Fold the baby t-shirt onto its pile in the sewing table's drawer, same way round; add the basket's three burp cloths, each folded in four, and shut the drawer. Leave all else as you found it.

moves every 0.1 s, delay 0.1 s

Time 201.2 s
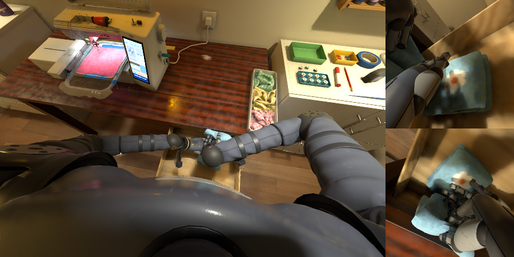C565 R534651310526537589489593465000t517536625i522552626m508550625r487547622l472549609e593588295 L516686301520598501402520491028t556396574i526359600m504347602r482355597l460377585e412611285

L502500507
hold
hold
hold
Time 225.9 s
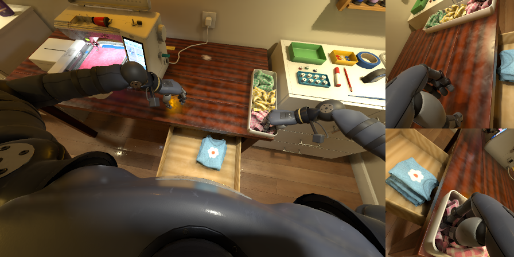C565 R591641316500600500404500529000t513548624i524553626m503545624r488547621l473549609e640567242 L485620337500600500412500453040t515480624i521426625m504425625r488425622l473423609e387566301

hold
hold
hold
R500498500
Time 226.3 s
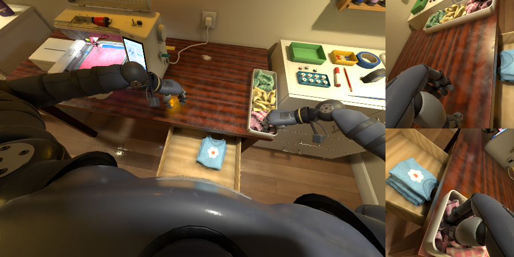C565 R591641316500600500404500529000t515548624i524553626m507547625r488547621l473549609e640567242 L485620337500600500412500453040t515480624i521426625m504425625r488425622l473423609e387566301

R499495500
R498492501
R498489501
R498486502e502492501
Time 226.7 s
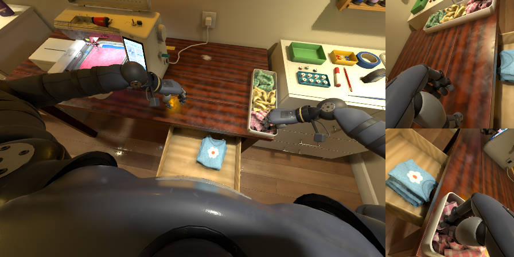C565 R591639317500600500404500529000t515548624i524553626m507547625r488547621l473549609e640567242 L485620337500600500412500453040t515480624i521426625m504425625r488425622l473423609e387566301

R498484502
R498483502
R498483502
R498485502
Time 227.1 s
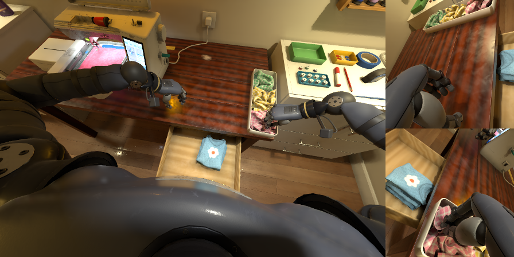C565 R590632317500600500404500530000t515548624i524553626m507547625r488547621l473549609e641564242 L485620337500600500412500453040t515480624i521426625m504425625r488425622l473423609e387566301

R498488501
R498492501
R499494501
hold
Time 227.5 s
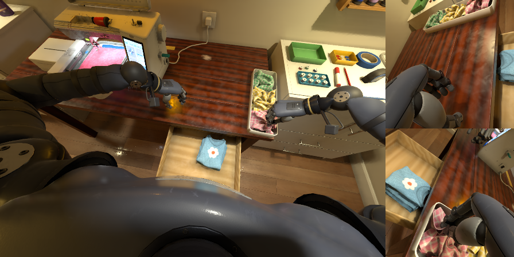C565 R589627318500600500404500529000t515548624i524553626m507547625r488547621l473549609e641562242 L485620337500600500412500453040t515480624i521426625m504425625r488425622l473423609e387566301

hold
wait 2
R500499500
R500495501
R500489502500501501500
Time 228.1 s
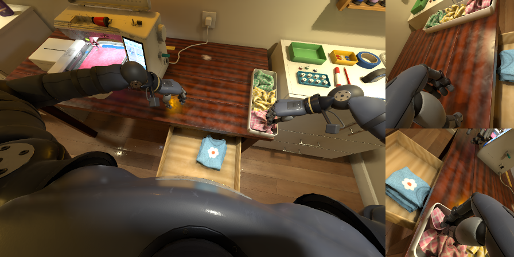C565 R589626318500600500404500529000t515548624i524553626m507547625r488547621l473549609e641562242 L485620337500600500412500453040t515480624i521426625m504425625r488425622l473423609e387566301

R500483502501503501500
R500478503501504502500
R500472505501504503500
R500467507501504503500
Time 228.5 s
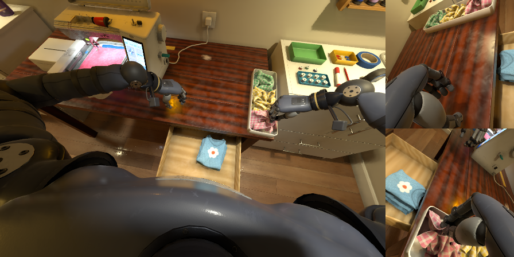C565 R589619319498600501406498533000t515548624i524553626m507547625r488547621l473549609e641560241 L485620337500600500412500453040t515480624i521426625m504425625r488425622l473423609e387566301

R499465507501505503500
R498465507501506504500
R498465507501506504500
R497466507502505504500
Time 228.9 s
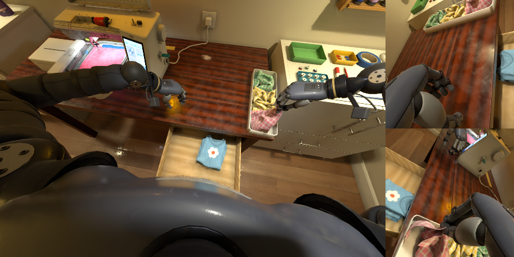C565 R588604322493600503409492540000t515548624i524553626m507547625r488547621l473549609e642557240 L485620337500600500412500453040t515480624i521426625m504425625r488425622l473423609e387566301

R497466508503505505500
R496466507503505506500
R494466507503505506500
R493466507503505505500e501492501
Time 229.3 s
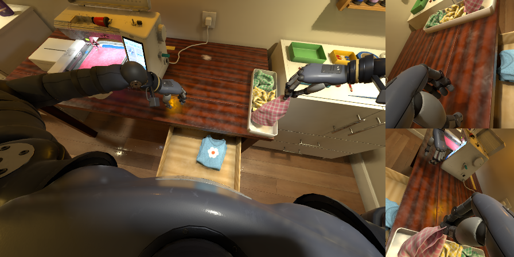C565 R587589326486599508413484547000t515548624i524553626m507547625r488547621l473549609e642555240 L485620337500600500412500453040t515480624i521426625m504425625r488425622l473423609e387566301

R492467508504505505500
R490468509504506506500
R488469510504506507500
R486471511504506507500
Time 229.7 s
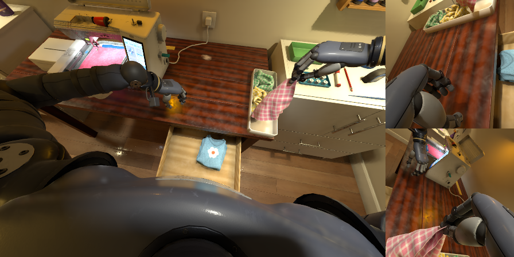C565 R583574330479597515419474553000t515548624i524553626m507546625r488547621l473549609e642552241 L485620337500600500412500453040t515480624i521426625m504425625r488425622l473423609e387566301

R481475513504507507500
R477479514504507506500
R474484515504507504500
R472487515504506503500
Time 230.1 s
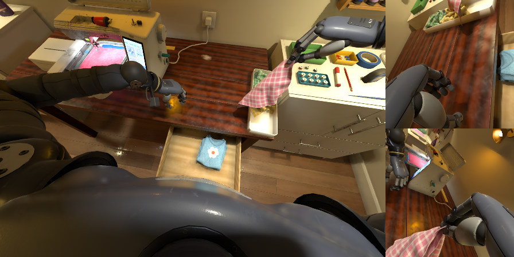C565 R574562335471593523428463559000t515548624i524553626m507546625r488547621l473549609e642552246 L485620337500600500412500453040t515480624i521426625m504425625r488425622l473423609e387566301

R470489514503505503500
R469490514503505503500
R468492514503505503500e492496525
R469495514503505503500
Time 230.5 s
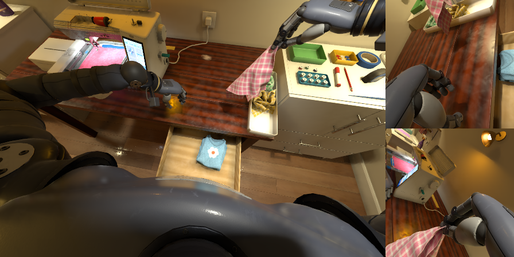C565 R561557342470591530435458563000t515548624i524554626m507546625r488547621l473549609e639552256 L485620337500600500412500453040t515480624i521426625m504425625r488425622l473423609e387566301

R473497512503504502500
R478498509502503502500i495477489
R483499507501503502500
R488499504501502501500
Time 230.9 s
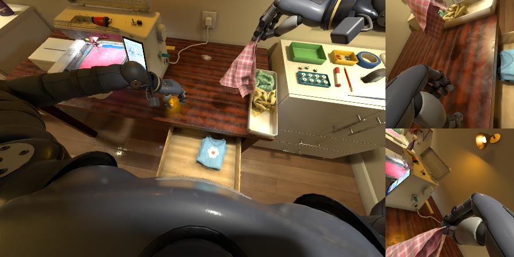C565 R549555348469588534440453565000t515547624i524554626m507546625r488547621l473549609e635551266 L485620337500600500412500453040t515480624i521426625m504425625r488425622l473423609e387566301

R494500502
hold
hold
hold
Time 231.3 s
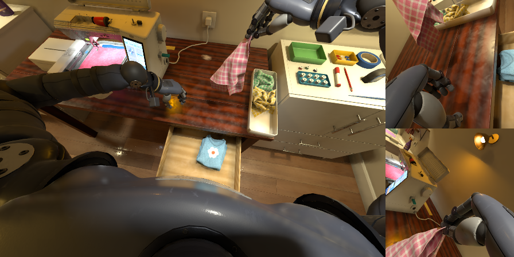C565 R545555349469588536442452566000t515547624i524554626m507546625r488547621l473549609e634551269 L485620337500600500412500453040t515480624i521426625m504425625r488425622l473423609e387566301

hold
hold
hold
hold
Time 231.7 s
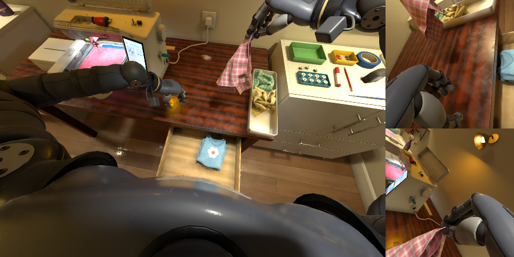C565 R545555349468588536442452566000t515547624i524554626m507546625r488547621l473549609e634551269 L485620337500600500412500453040t515480624i521426625m504425625r488425622l473423609e387566301

hold
hold
hold
hold
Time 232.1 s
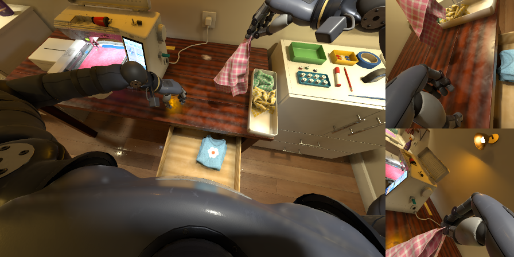C565 R545555349468588536442452566000t515547624i524554626m507546625r488547621l473549609e634551269 L485620337500600500412500453040t515480624i521426625m504425625r488425622l473423609e387566301

hold
hold
hold
hold
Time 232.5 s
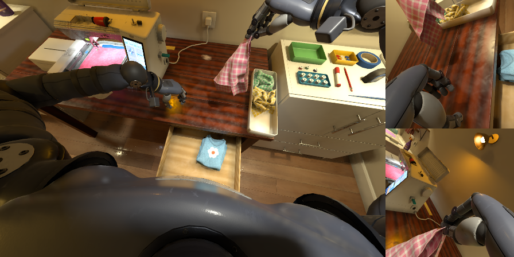C565 R545555349468588536442452566000t515547624i524554626m507546625r488547621l473549609e634551269 L485620337500600500412500453040t515480624i521426625m504425625r488425622l473423609e387566301

hold
hold
hold
hold
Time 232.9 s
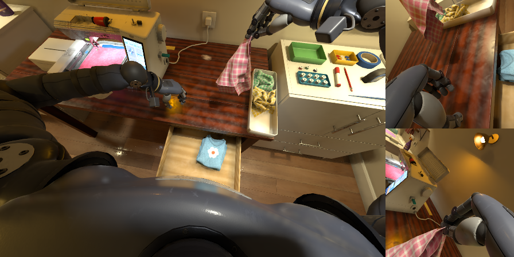C565 R545555349468588536442452566000t515547624i524554626m507546625r488547621l473549609e634551269 L485620337500600500412500453040t515480624i521426625m504425625r488425622l473423609e387566301

hold
hold
hold
hold
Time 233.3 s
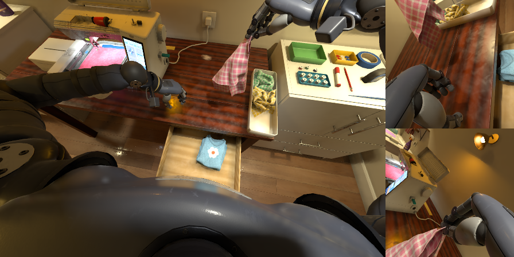C565 R545555349468588536442452566000t515547624i524554626m507546625r488547621l473549609e634551269 L485620337500600500412500453040t515480624i521426625m504425625r488425622l473423609e387566301

hold
hold
hold
hold
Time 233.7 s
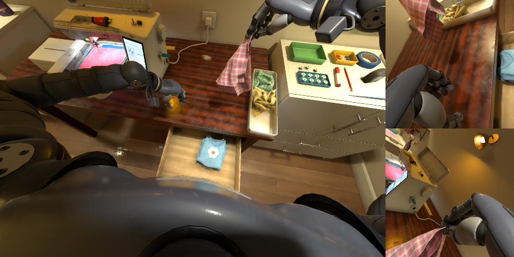C565 R545555349468588536442452566000t515547624i524554626m507546625r488547621l473549609e634551269 L485620337500600500412500453040t515480624i521426625m504425625r488425622l473423609e387566301

hold
hold
hold
hold
